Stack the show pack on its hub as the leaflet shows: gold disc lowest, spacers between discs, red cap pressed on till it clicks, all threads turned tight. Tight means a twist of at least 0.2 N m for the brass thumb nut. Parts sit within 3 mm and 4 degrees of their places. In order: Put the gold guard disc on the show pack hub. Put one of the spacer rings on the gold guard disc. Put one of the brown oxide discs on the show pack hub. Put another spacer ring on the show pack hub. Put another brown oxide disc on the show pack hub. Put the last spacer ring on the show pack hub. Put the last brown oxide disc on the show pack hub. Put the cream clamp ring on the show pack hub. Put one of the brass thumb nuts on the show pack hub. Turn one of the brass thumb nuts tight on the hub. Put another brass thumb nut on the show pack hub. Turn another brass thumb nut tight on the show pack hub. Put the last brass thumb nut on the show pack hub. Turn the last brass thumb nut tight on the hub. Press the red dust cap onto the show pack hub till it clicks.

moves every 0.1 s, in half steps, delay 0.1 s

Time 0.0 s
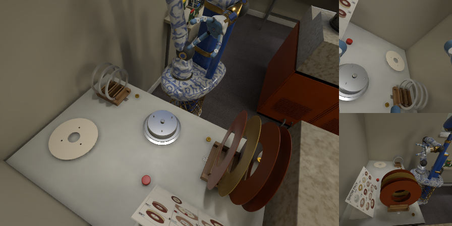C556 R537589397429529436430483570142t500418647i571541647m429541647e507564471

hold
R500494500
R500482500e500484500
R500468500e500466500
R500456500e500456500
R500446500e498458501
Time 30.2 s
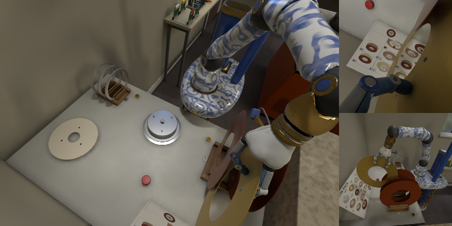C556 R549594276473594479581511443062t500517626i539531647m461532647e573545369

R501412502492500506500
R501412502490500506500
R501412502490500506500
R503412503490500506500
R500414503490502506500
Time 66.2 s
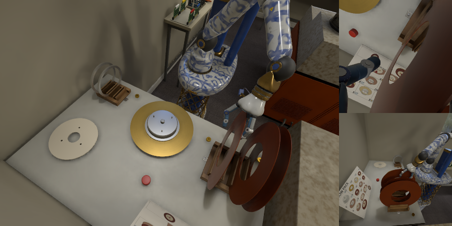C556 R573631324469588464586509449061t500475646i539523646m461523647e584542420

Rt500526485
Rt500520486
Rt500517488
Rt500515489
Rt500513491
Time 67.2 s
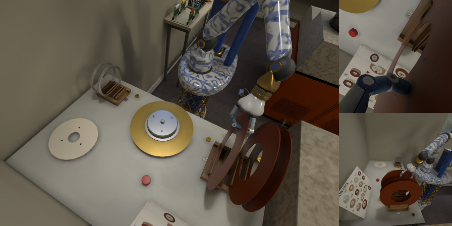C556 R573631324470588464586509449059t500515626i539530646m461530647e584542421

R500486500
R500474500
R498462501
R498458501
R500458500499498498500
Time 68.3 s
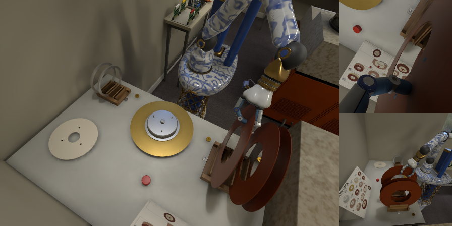C556 R573619324471589464586508450060t500515626i539530646m461531647e580540424

hold
R501490502
R500478503
R498460501498496501500
R497448503501494504500
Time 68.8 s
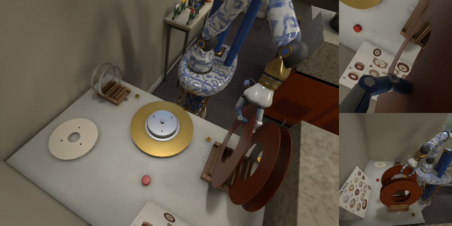C556 R573616324471588464586508450060t500515626i539530646m461531647e579539425

R491452508504490515500
R482466513507486523500
R470484520509484529500
R458500525510482533500
R452512530510484536500
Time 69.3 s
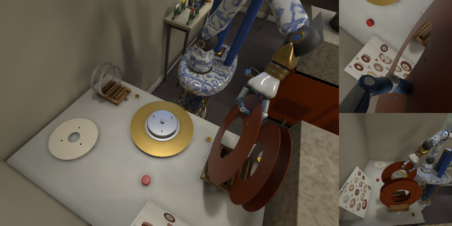C556 R568608327460585465589526462061t500516626i540530646m461531647e577538428

R450516531508488538500
R453518531508490538500e511500509
R455522530508490538500
R459526529508492538500
R462530529509494539500
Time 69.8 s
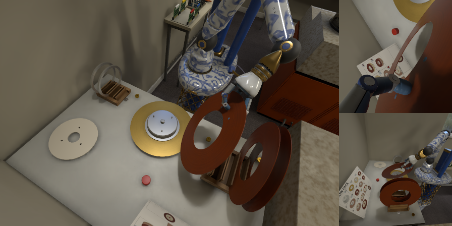C556 R554613335438570466578557475061t500516626i540530646m461531647e579538430

R465538530509496539500
R467546533509498539500
R472552534512498539500
R475560539512500539500
R478568542512502539500e588554462
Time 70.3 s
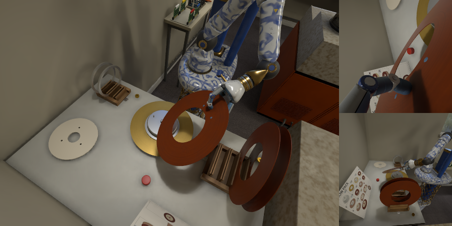C556 R544625343418548469554583485062t500516626i540531646m461532647e592544424

R481574545512502539500e597570457
R483580548511502538500e598586454
R484586553511504538500e596604453
R484588555511504538500e593622455
R484588555511504538500e583634459
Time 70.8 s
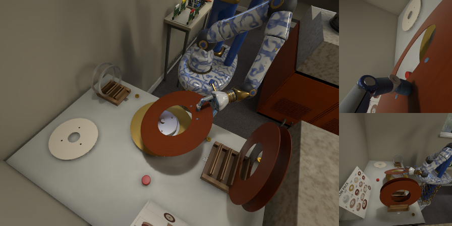C556 R539646356405519474522597494063t500517625i539533646m461532647e618569412

R476580549509504532500e562630461
R470570536508504525500e538616465
R470558517e518586472
R477548504501502504500
R489534499
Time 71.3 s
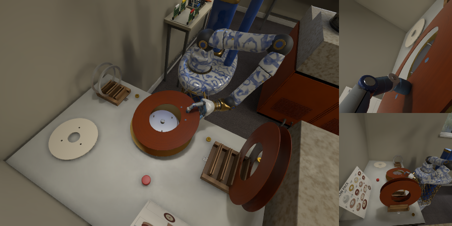C556 R532665365403501477501600500063t500515626i539533646m461533646e627596404

R497522500
hold
R500500500
hold
R500498500500500503500
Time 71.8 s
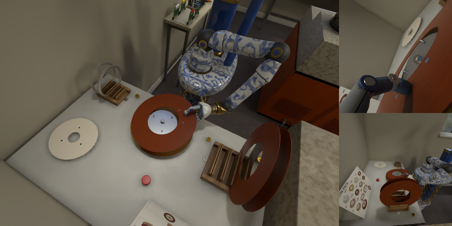C556 R531669365403501478501600500063t500516626i539534646m461533646e627598403

R498500501501500504500
R498506501501500507500
R499512498499500508500
R497518497498500510500
R499522498496498511500
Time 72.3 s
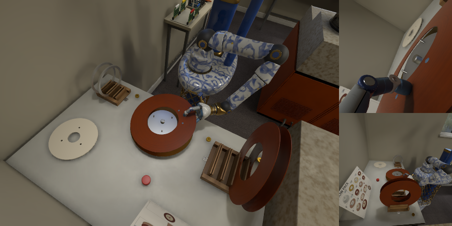C556 R531671364403498478498600500063t500516626i539534646m461533646e628604401

R503520500498498510500
R507514502
R507510502
R507512502
R507514502
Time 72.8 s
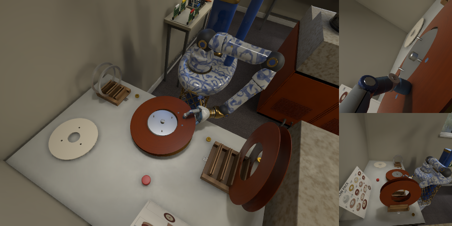C556 R532676364403493477493600499063t500516626i539533646m461533646e628610401

R504516502
R504516502
R504516502
R503516500500500497500
R500516500500500494500
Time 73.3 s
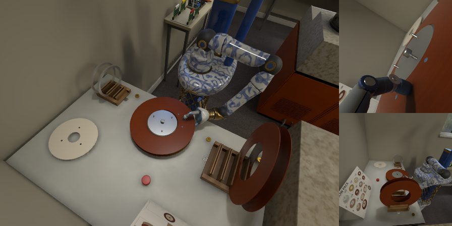C556 R532680365403493477493600499063t500517625i539532646m461533646e628614400

R499514498500500494500
R499512498500500494500
R500506500502500496500
hold
hold
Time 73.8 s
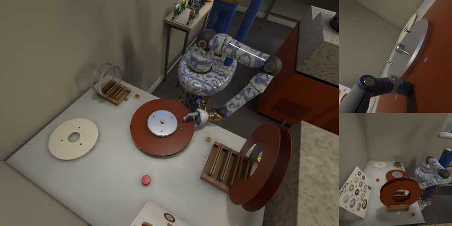C556 R532684364403498477498600500063t500517625i539531646m461532647e627614399

Rt500499503i507504500m492504500
Rt500480517i513508499m487508499
Rt500486510i517508498m483508498
R498500501500500497500t500488507i517506498m489504499
Rt500489504i510501499m501498500
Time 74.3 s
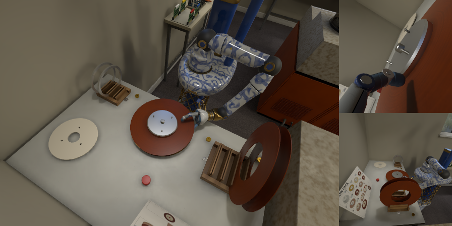C556 R532684365403498477498600500073t500502637i553539645m447539646e627614399

Rt500487505i499495501m507496501
Rt500483507i493493502
Rt500487507m507496501
Rt500493504m504498500
Rt500495503m502499500
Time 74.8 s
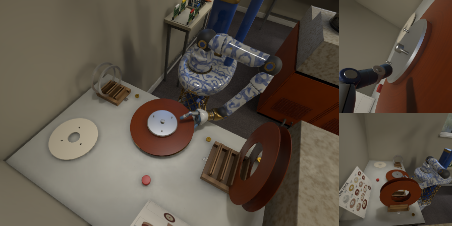C556 R532684365403499477499600500076t500483647i553534646m454535647e627613399

Rm499500500
hold
R500500500
R506500500500500497500
R511500501502500493500
R522502505504500486500
R532504507505500481500
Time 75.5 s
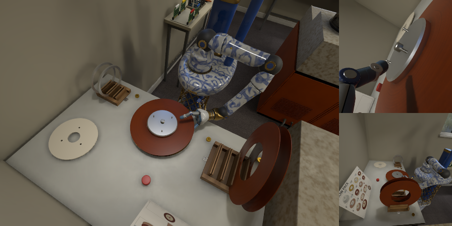C556 R534684365403502477502600501078t500479649i552534646m454534647e627609400

R543504511505500475500
R556502513508500469500i499499500
R565496516510500465500m500501500
R565486516509502464500m500501500
R549458511507502465500
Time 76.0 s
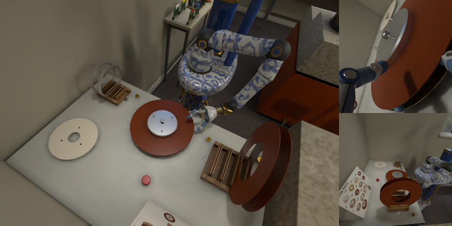C556 R548685368407529478528596507078t500479649i552534646m454535647e624587405

R526434507507502468500t500501500i499498501m499499500
R507428502506500476500t500503499m498497500
R499436498504500483500t500503498m497496500
R497454500502502490500m497496500
R497472500500502494500
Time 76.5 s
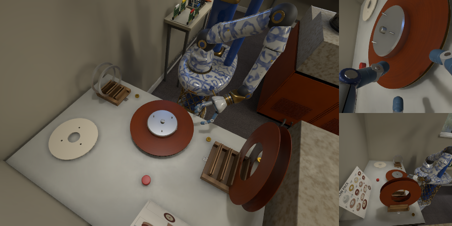C556 R553670369417551480550586512075t500482647i551532647m451531647e609560411

R497488500
hold
R500500500501500502500m500499500
hold
hold
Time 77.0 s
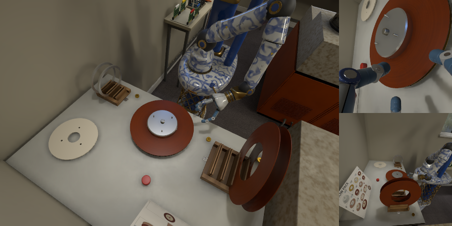C556 R553668370417553481551585512074t500483647i551532647m450529647e607559412

R494494500499502498500t500498500i500497500m502499500
R486486499499502496500i495495500m507496500
R473474496498504494500t500499500i492493500m510494500
R461460494497506490500i491494500m510494500
R445446494496508485500i490494500m510494500e435444529
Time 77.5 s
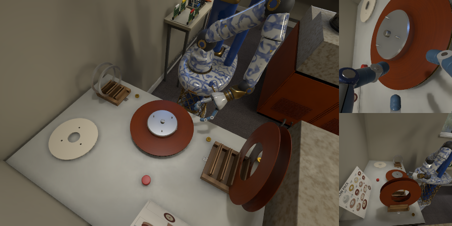C556 R549664369419555482554583510065t500481647i546526647m457525647e600553414

R432436497493510482500i490494500m510494500e419438540
R423430499492510481500i490494500m510494500e401436550
R418428501492510481500i489494500m511494500e391442560
R414430507492512481500i489494500m511494500
R411432515490512479500i489494500m511494500
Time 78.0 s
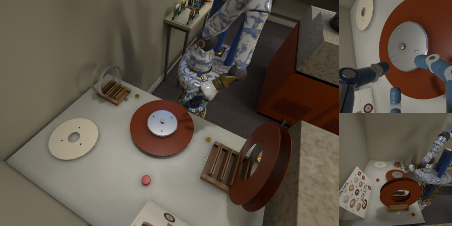C556 R530646368428568485569572500042t500481647i531518647m472516647e574537428

R409436522490510479500i489493500m510494500
R408442530490510479500i494497500m505497500
R410448539489510481500i494497499m504498499
R410454545486510480500t500503499i496498498m504498498
R408460552486508480500t500499500i497498500m501499500e431516605
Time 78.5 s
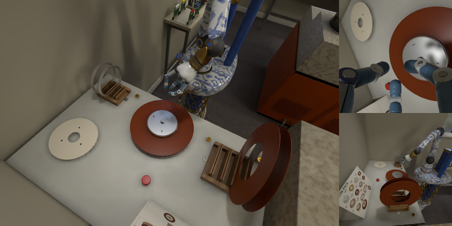C556 R506631376443580484582556486024t500481647i519511647m483510647e550533455

R410466558486508480500t500499500
R412476563486508480500
R413484568487508482500
R416496571487508482500e458540580
R414504572487508482500e454546576
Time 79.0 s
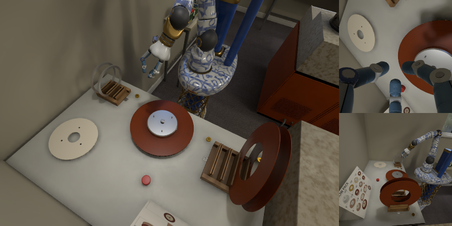C556 R482624393458588477590536475022t500481646i517510647m483510647e535542481

R413510571489510481500e452550567
R413516568489510481500
R414524565490508479500
R412530563492508478500
R411534559493508480500
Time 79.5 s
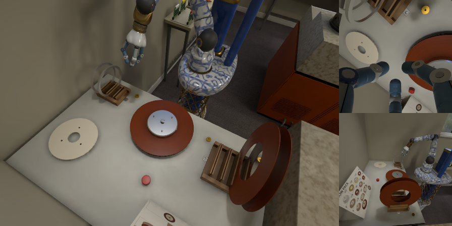C556 R459629412474592470593514465022t500481646i517510647m483509647e520558496

R413538555493508480500
R418540551495508478500
R422540547496506480500
R436534538497506484500
R450526531497506487500
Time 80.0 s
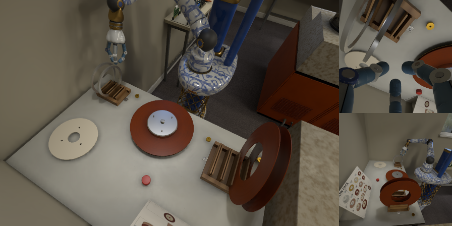C556 R438640426492593465591493460022t500481646i517510647m483509647e505576499

R467516520
R479510512499502496500
hold
hold
R500498500
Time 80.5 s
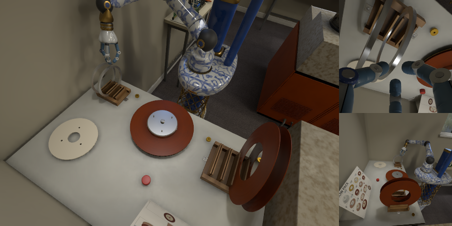C556 R431644430497593463590486458022t500481646i517510647m483509647e501580498

hold
hold
hold
R502504496500500503500
R503510495
R505518493503502503500
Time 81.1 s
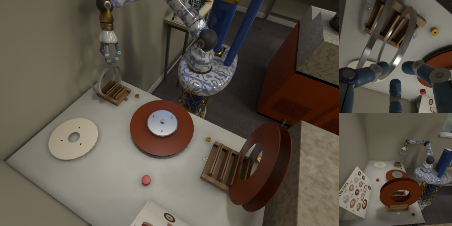C556 R432644429496593464590487458022t500481646i517510647m483509647e501580499

R507526489504504505500
R499528490502504506500
R493526495502502506500
R490518498501502504500
R493512498503502503500
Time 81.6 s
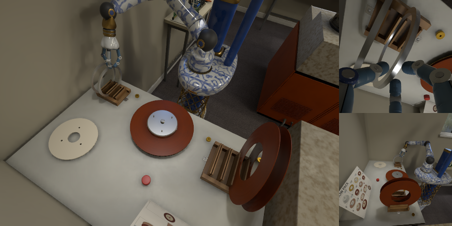C556 R431651427491594466589492456022t500481646i517510647m483509647e501580498

R497506500
hold
hold
Rt500509501
R500500500t500513499
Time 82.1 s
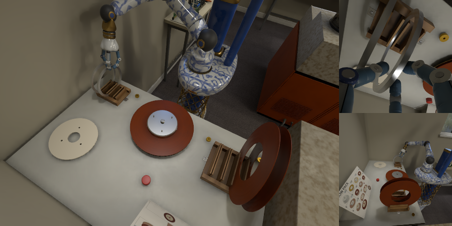C556 R430652427490594467589493455021t500483647i517510647m483509647e500580498

Rt500515497
Rt500515494
Rt500519490
Rt500521487
Rt500522486i500496499
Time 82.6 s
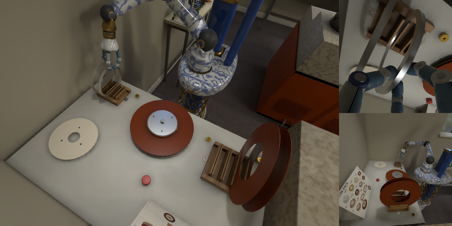C556 R430652427490594467589493455017t500496645i517515648m483515648e500580498

Rt500520486
hold
hold
R500490500
R500482500
R500470500
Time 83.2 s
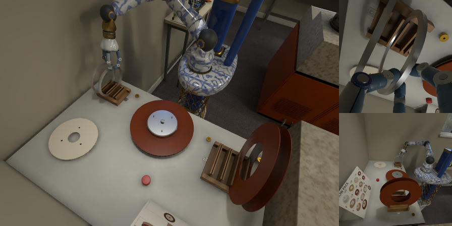C556 R430651427490594467589493455017t500499643i517518648m483518648e500580497

R500462500
R500464500
R500474500
R500486500
hold
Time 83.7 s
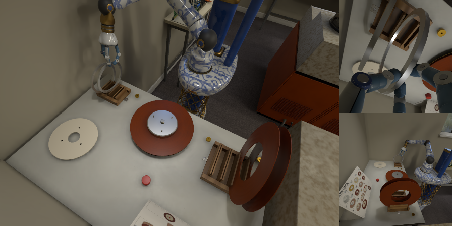C556 R430643427490594467589493455017t500500643i517519648m483518648e502577497

hold
hold
R500492500
R500482500
R501464502500500503500
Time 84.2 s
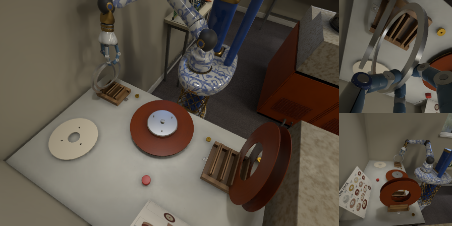C556 R430642427490594467589493455019t500501642i517519648m483519648e502576496

R503450500501500504500
R510440494506500513500
R523436483511498522500
R545440470514496530500
R564450454514496532500
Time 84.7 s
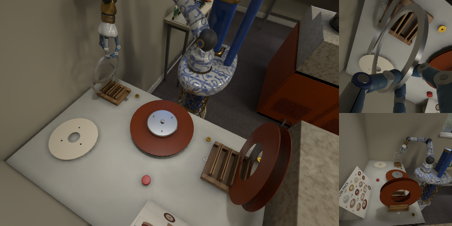C556 R433628425479594472589507455019t500501642i517519648m483519648e512564494

R577466443514496530500
R584478435513494525500
R584488429512494524500
R583496428512494524500
R580502425514494522500
